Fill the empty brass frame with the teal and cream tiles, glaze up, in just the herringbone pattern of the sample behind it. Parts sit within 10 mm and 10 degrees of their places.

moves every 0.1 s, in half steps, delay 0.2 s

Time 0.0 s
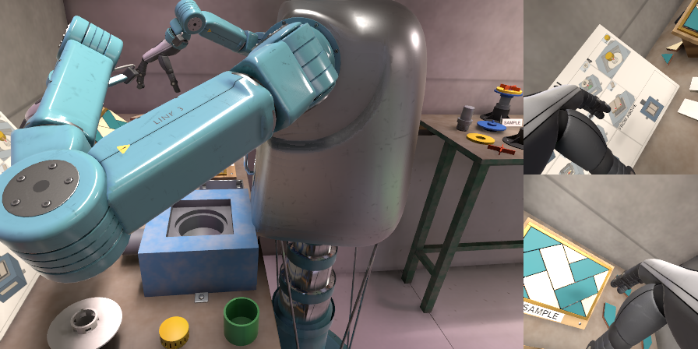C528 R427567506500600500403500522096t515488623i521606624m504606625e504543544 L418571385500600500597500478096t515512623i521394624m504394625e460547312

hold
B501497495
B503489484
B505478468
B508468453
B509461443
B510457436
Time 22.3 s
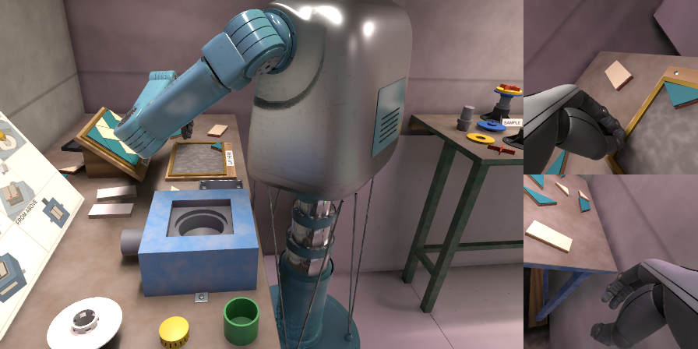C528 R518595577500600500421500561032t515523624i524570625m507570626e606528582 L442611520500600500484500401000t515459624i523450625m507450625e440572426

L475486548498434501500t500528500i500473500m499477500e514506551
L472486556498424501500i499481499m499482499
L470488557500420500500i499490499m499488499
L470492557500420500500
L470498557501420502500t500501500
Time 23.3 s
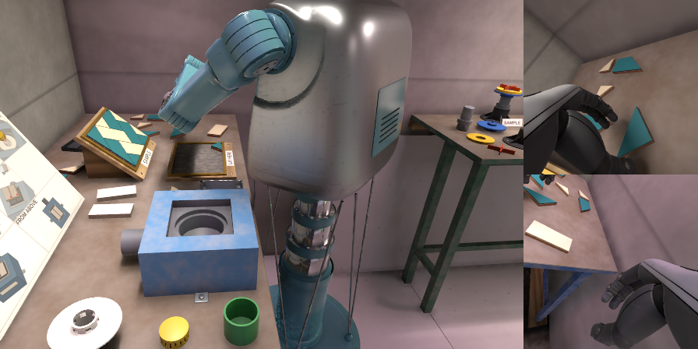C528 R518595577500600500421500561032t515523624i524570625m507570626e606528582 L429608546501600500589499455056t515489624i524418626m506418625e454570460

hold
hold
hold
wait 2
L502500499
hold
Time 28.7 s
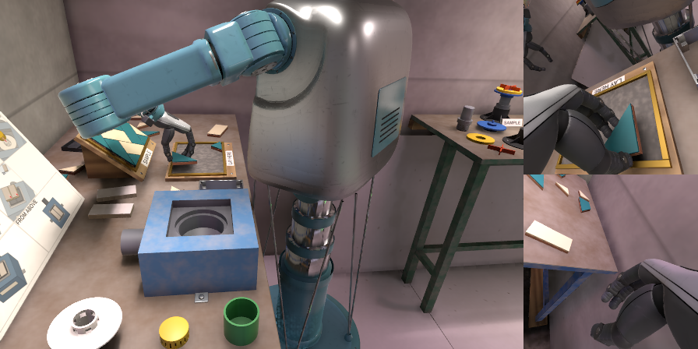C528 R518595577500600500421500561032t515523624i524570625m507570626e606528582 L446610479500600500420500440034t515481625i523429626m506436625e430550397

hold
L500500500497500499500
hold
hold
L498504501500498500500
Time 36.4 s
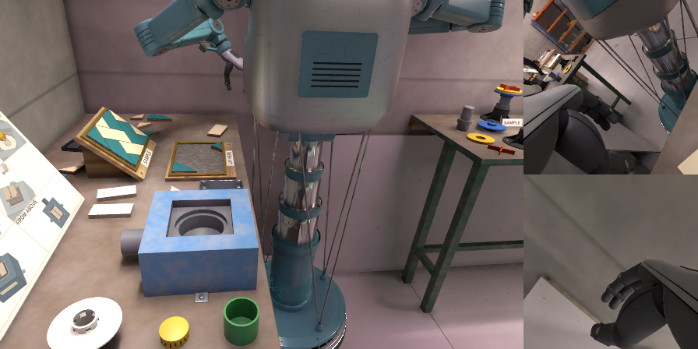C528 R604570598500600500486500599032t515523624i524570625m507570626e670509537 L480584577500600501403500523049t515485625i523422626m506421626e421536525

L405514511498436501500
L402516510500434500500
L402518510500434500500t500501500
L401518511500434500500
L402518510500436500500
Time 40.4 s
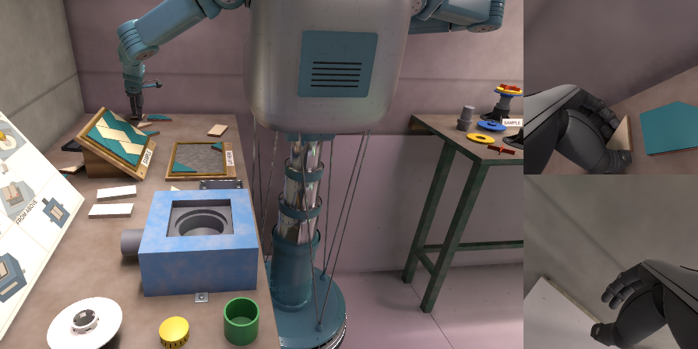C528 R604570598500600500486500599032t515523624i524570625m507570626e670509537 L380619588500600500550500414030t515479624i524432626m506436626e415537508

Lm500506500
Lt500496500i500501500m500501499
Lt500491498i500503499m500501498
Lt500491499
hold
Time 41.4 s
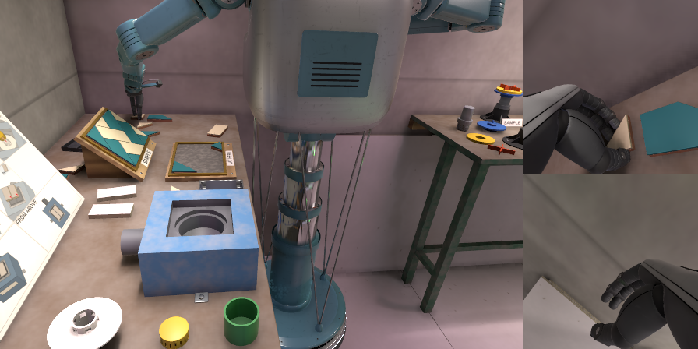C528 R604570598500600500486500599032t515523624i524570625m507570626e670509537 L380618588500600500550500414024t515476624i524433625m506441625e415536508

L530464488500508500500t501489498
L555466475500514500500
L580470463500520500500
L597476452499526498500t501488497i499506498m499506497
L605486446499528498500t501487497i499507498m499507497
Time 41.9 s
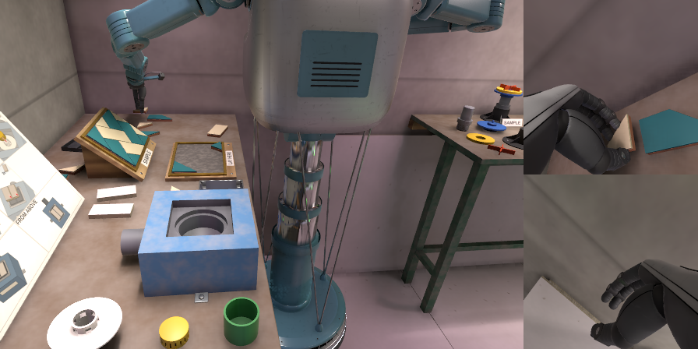C528 R604570598500600500486500599032t515523624i524570625m507570626e670509537 L386610585499600500545500411023t515476624i524434625m507441625e410529500

L602494439499528498500
L599498434499530498500m500506498
L593500426499530498500t502487497
L587502419499530498500
L579504412499530498500
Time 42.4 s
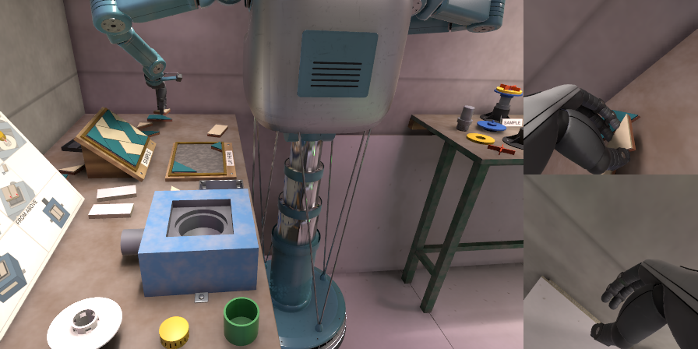C528 R604570598500600500486500599032t515523624i524570625m507570626e670509537 L409606572499600500525500403022t515476624i524434625m506442625e406515489

L570508407499530498500
L564508404499530498500
L557510398499528498500
L552510397502528499500
L545512397502528499500
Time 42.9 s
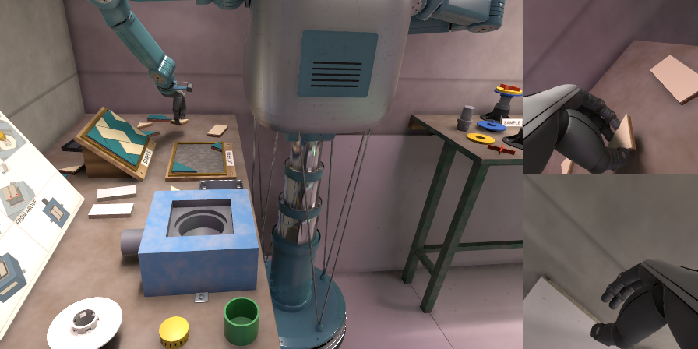C528 R604570598500600500486500599032t515523624i524570625m507570626e670509537 L432608547500600500494500400023t516476624i524434625m506442625e404500491

L538510410499524498500
L526508431499518498500
L515506457500512500500
L507502483
L503500496
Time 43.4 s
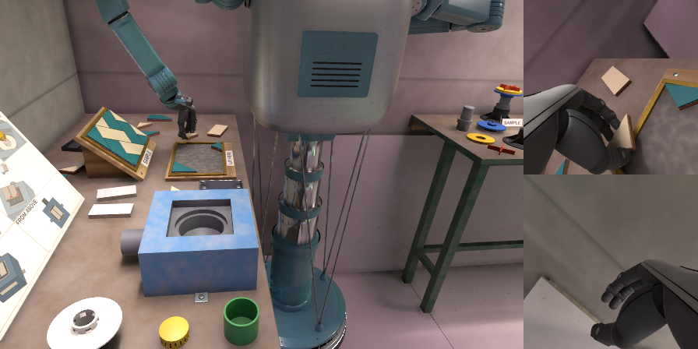C528 R604570598500600500486500599032t515523624i524570625m507570626e670509537 L443610522500600500473500404023t516476624i524434625m506442625e404498491

hold
hold
L496506500498498501500
L496512500498496501500
L498514501
L500514500
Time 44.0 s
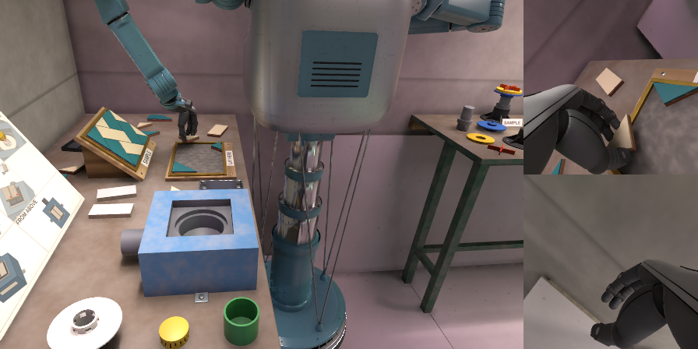C528 R604570598500600500486500599032t515523624i524570625m507570626e670509537 L443611520500600500471500404023t516476624i524434625m506442625e404499490

L498512501
L498510501t500490498i499505499m500504498
L501506502t500497500i500502500m500501500
L501504502t500501500i500499500m500499500
L500502500t500501500i500499500m500499500
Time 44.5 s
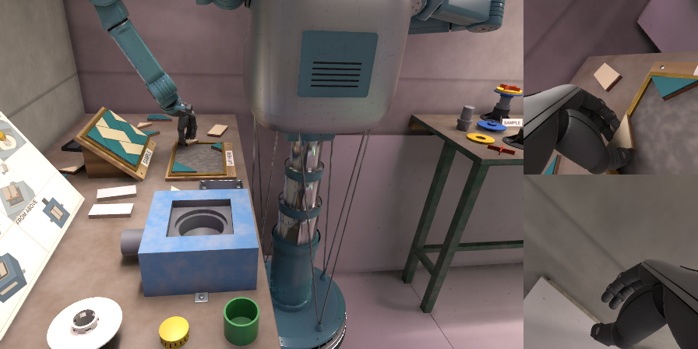C528 R604570598500600500486500599032t515523624i524570625m507570626e670509537 L443615520500600500472500404023t516476624i524434625m506442625e404502488

Lt500501500i500498500m500498500
Lt500502500i500497500m500497500
Lt500505500i500493500m500492500
Li500491500m500486500
Lt500502500i500491500
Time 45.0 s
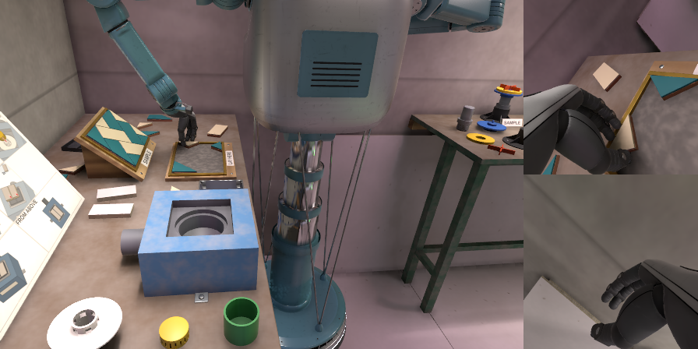C528 R604570598500600500486500599032t515523624i524570625m507570626e670509537 L443615520500600500472500404027t515478625i524432625m507440625e404503488

Lt500499500i500493500
L500496500i500501500
L500486500t500499500
L507476510500502500500t500506500i500498500m500494500
L520468528500508500500i500495500m500493500
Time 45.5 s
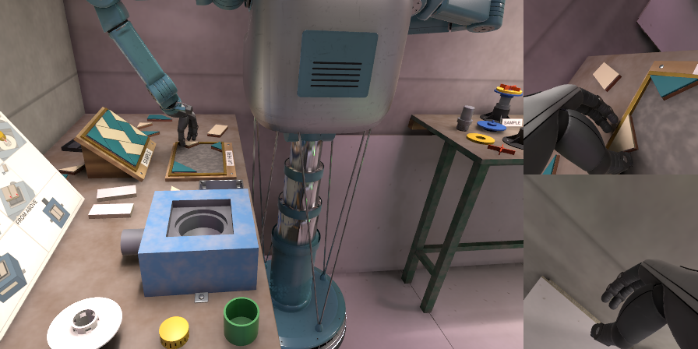C528 R604570598500600500486500599032t515523624i524570625m507570626e670509537 L443615520500600500472500404042t515481625i524422625m507426625e404502488

L530460557500516500500
L537456584500528500500m500498500
L519462589500534500500
L483476571501532497500t500501500
L452488552501528497500
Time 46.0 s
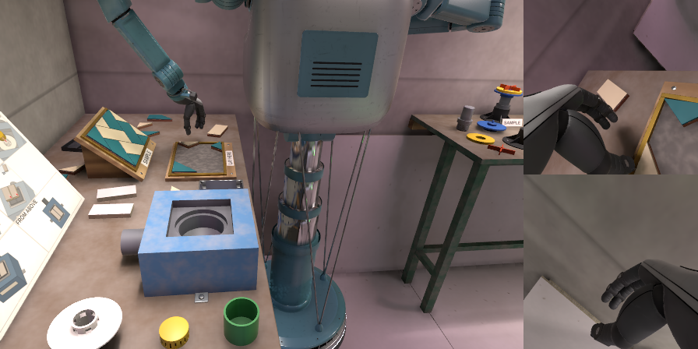C528 R604570598500600500486500599032t515523624i524570625m507570626e670509537 L449606531499600499461499408052t515486625i524419625m507419625e404497492

L445494538500524500500
L460494518499518503500
L478492500501512502500
L488492495500510500500
L491492495502510499500e503504479
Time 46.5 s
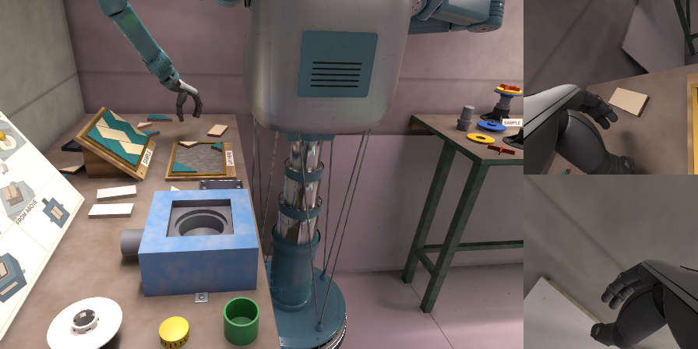C528 R604570598500600500486500599032t515523624i524570625m507570626e670509537 L440602544500600499440499420053t515487625i524419625m507419625e404495491

L488494495500510500500e502500481
L488492495500510500500
L488492493500512500500
L488490495500512500500
L488490495500510500500
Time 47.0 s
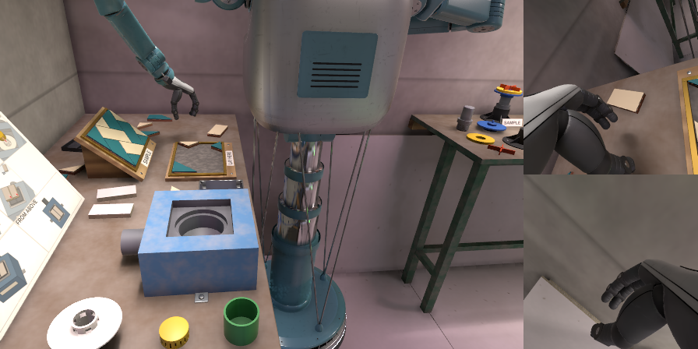C528 R604570598500600500486500599032t515523624i524570625m507570626e670509537 L437600542500600500433500426053t515487625i524419625m507419625e405495486

L488492495500510500500
L488492495500510500500
L488492495500510500500
L483480479500524500500
L473456453500548500500
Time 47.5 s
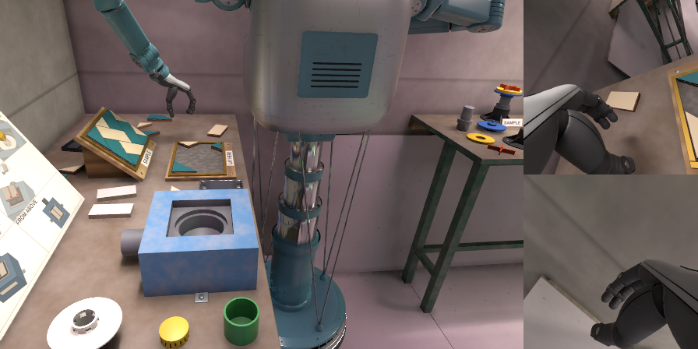C528 R604570598500600500486500599032t515523624i524570625m507570626e670509537 L434597541500600500425500433053t515487625i524419625m507419625e405493484

L465440433500564500500
L463436425500570500500
L462438423498572501500
L458440423497570499500
L451446419497570499500
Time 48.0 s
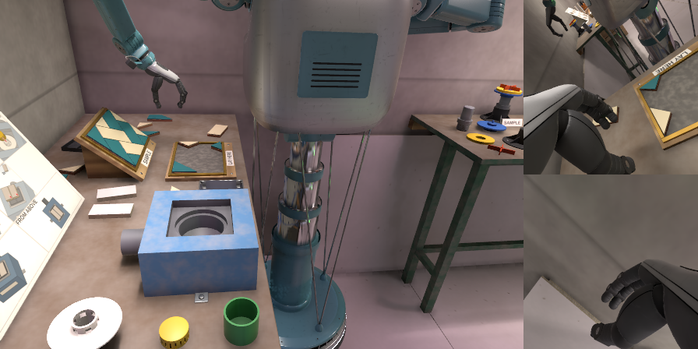C528 R604570598500600500486500599032t515523624i524570625m507570626e670509537 L427586528500600501404500471053t515487625i524419625m507419625e407484479

L445452416498570501500
L440462414498568501500
L434470412498568501500
L429480410498566501500
L424486408498562501500
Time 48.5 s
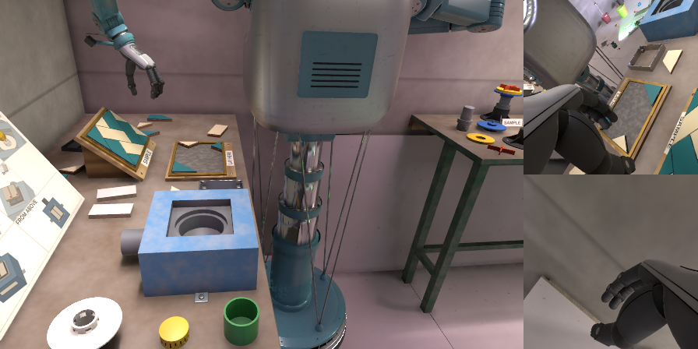C528 R604570598500600500486500599032t515523624i524570625m507570626e670509537 L414572507500600501406500533053t515487625i524419625m507419625e411474474

L420492405498556501500
L417498403498552501500e509492487
L414504402499546503500e505500487
L414510402499540503500e500506491
L418526405499534503500
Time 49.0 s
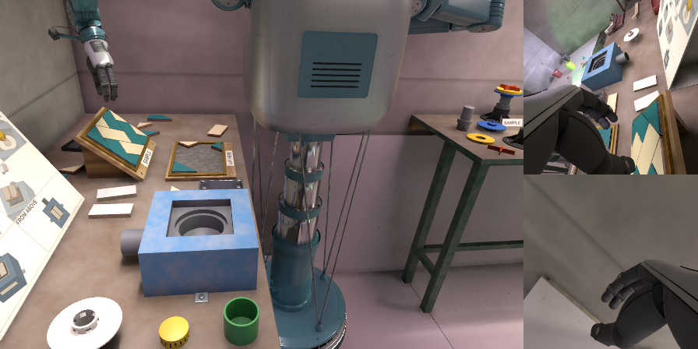C528 R604570598500600500486500599032t515523624i524570625m507570626e670509537 L396569485501600500433500574053t515487625i524419625m507419625e414470471

L426550412498526501500
L441572429498518501500
L459588453499510503500
L477594476499506503500
L490588489
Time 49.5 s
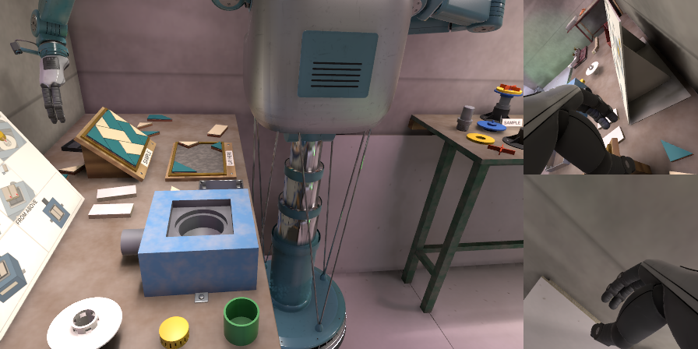C528 R604570598500600500486500599032t515523624i524570625m507570626e670509537 L374578459501600500459500591053t515487625i524419625m507419625e411478471

L496582497
L497578499
L498568501
L500550500
L500530500
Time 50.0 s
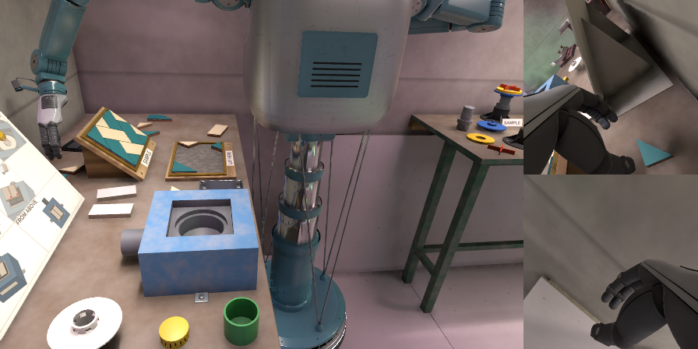C528 R604570598500600500486500599032t515523624i524570625m507570626e670509537 L371601456501600500461500592053t515487625i524419625m507419625e405496480

hold
hold
hold
hold
L500520500
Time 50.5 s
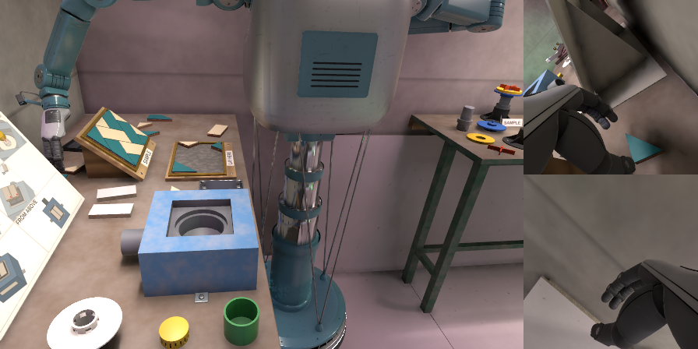C528 R604570598500600500486500599032t515523624i524570625m507570626e670509537 L371608456500600500461500592053t515487625i524419625m507419625e405503484

L502538499
L503546501500502500500
L500542500t500497500i500503500m500503500
L500530500t500495500i500505500m500505500
L500518500i500505500m500505500
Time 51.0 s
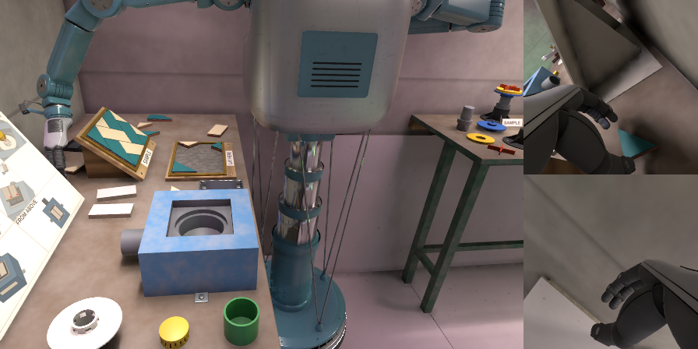C528 R604570598500600500486500599032t515523624i524570625m507570626e670509537 L371616456500600500462500593053t515487625i524419625m507419625e405509487

L500508500t500495500i500505500m500505500
Lt500496500i500505500m500505500
Lt500496500i500505500m500505500
Lt500496500i500505500m500505500
Lt500501500i499500500m500505500
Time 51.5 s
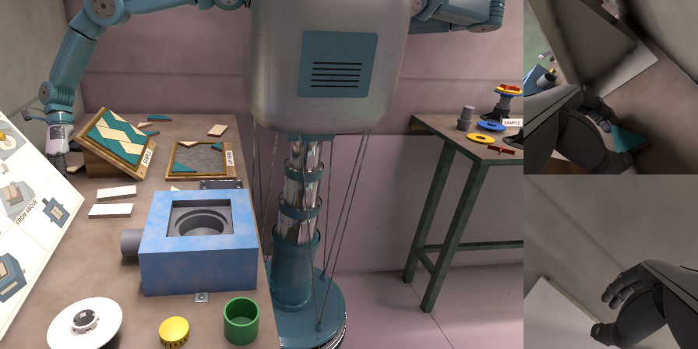C528 R604570598500600500486500599032t515523624i524570625m507570626e670509537 L371619456500600500462500593039t515481625i524427625m507427625e406514489

Lm500505500
Lm500506500
Lm500506500
Lt500499500m500506500
Lm500506500
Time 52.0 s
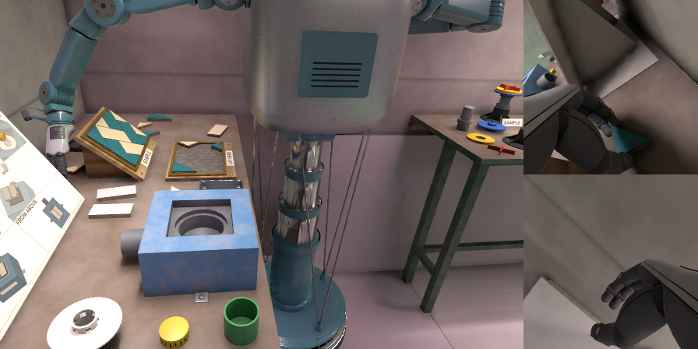C528 R604570598500600500486500599032t515523624i524570625m507570626e670509537 L371619456500600500462500593036t515482625i523427625m506434626e406514489

Lm500507499
Lm500507499
Lm500507499
L500496500m500506500
L500492500m500506500
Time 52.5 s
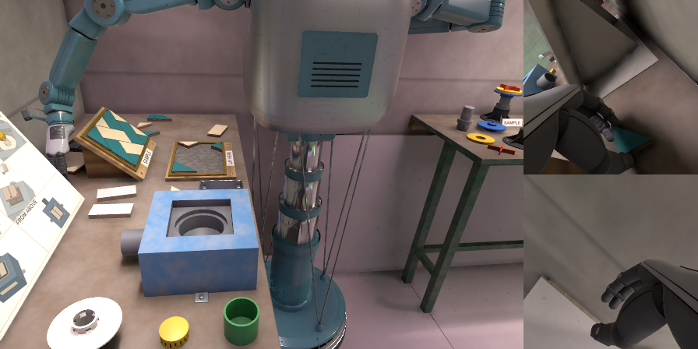C528 R604570598500600500486500599032t515523624i524570625m507570626e670509537 L371619456500600500462500593033t515482625i523427625m506442626e406514489

L500482500t500494499i500502500m500501499
L500472500t500488498i500505499m500501498
L499460503t501484497i500507498m500502497
L499446507t500490499i499506499m500502499
L500430513i499508499m500503499
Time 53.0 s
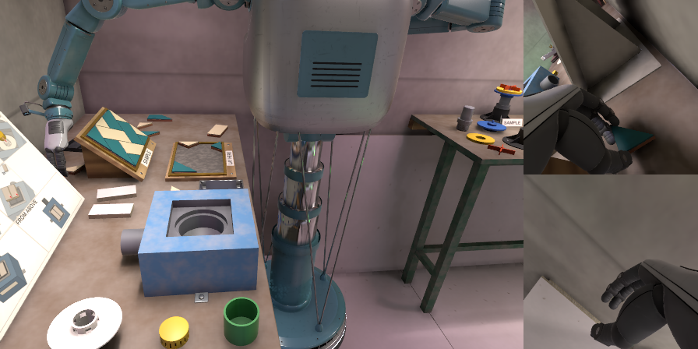C528 R604570598500600500486500599032t515523624i524570625m507570626e670509537 L371615456500600500462500593026t515478624i524427625m506447625e405510488

L499414521t500492499e509422451
L502404526t500490498i499509498
L506404530502498499500t500488497m499503499
L518410536500492500500t501487497i498509498
L535414543500482500500
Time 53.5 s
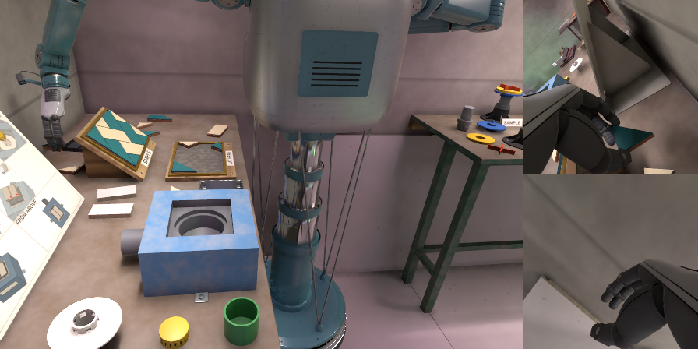C528 R604570598500600500486500599032t515523624i524570625m507570626e670508537 L371593461500600500462500593024t515477625i524428625m506448624e406492477

L558430550501470497500t500487497i498511498m500503499
L584454552501460497500
L602480553499454498500e517476480
L610502551499452498500
L613518549502450499500m500501500
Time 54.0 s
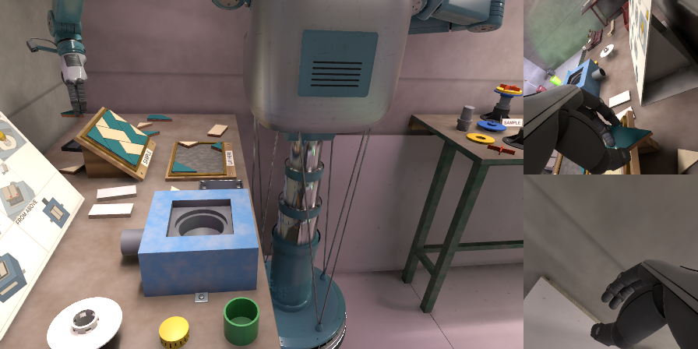C528 R604570598500600500486500599032t515523624i524570625m507570626e670508537 L385575473499600500441500581022t516476624i524428625m506450624e412477469

L614526546502452499500
L615530544501452497500
L615534544501452497500e498510496
L616536541501450497500
L615536539501450497500
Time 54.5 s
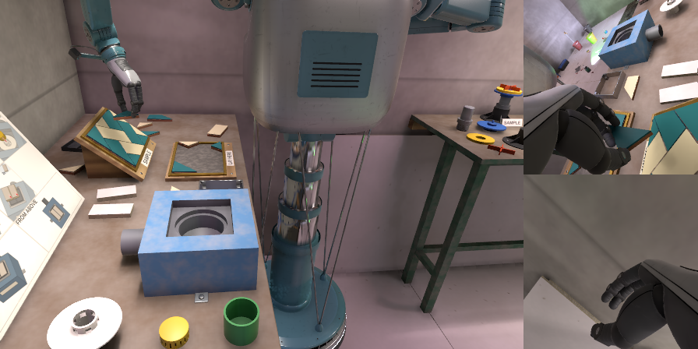C528 R604570598500600500486500599032t515523624i524570625m507570626e670509537 L412580484499600500415499553022t516476624i524428626m506450624e414474467

L615536535501448497500
L615536535501448497500
L612538532502446499500
L610540529502444499500
L604540522499438498500
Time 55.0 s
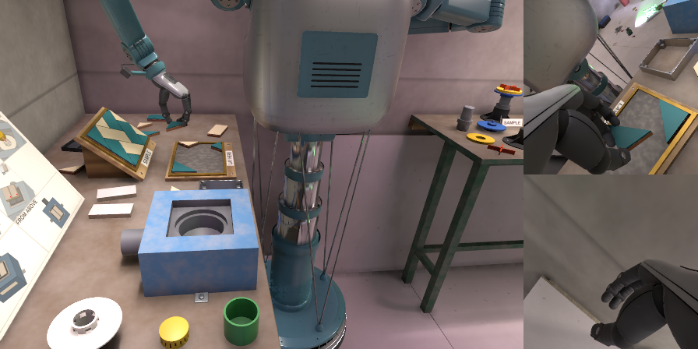C528 R604570598500600500486500599032t515523624i524570625m507570626e670509537 L442589494499600500401499511022t516476624i524428626m506450624e412478469

L599540516501434497500m501500500
L583542497500430500500e479580544
L561544475500426500500e485590534
L539544456502426499500
L518542442502428499500
